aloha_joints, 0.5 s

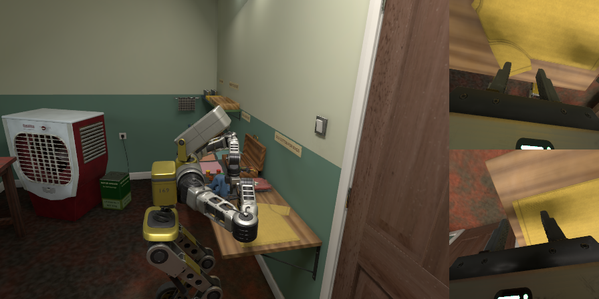R joints 83 62 -81 140 -90 94 -102, 287 -199 850, -1 0 -100, 0 100 0, 59. L joints 103 21 -92 125 -79 85 -77, 285 28 889, 0 0 -100, 1 -100 0, 47. Torso joints 300. Base. Camera -30 -1246 1570, 19 93 -31, 98 -19 3
[1.798, 0.375, -1.608, 2.176, -1.374, 1.490, -1.344, 0.43, 1.445, 1.078, -1.416, 2.439, -1.570, 1.645, -1.788, 0.54, 0.300, 0.000, 0.000, 0.000]

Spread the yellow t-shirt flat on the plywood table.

[1.690, 0.361, -1.742, 2.377, -1.585, 1.398, -1.116, 0.31, 1.332, 1.089, -1.493, 2.434, -1.743, 1.566, -1.810, 0.39, 0.300, 0.000, 0.000, 0.000]
